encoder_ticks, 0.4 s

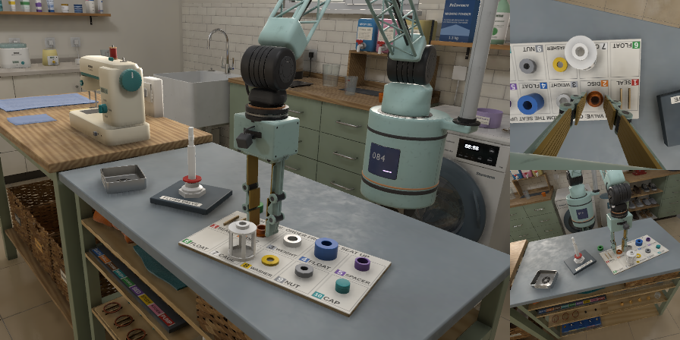R joints -12 53 83 0 44 9, 916 188 40, 0 0 -100, 6 -100 0, 46. Torso joints 147. Camera 1529 843 477, -63 -70 -33, -75 66 3
1911,2647,2992,2047,2551,2148,46,147

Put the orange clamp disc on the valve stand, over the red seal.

1911,2648,2992,2047,2551,2148,19,147
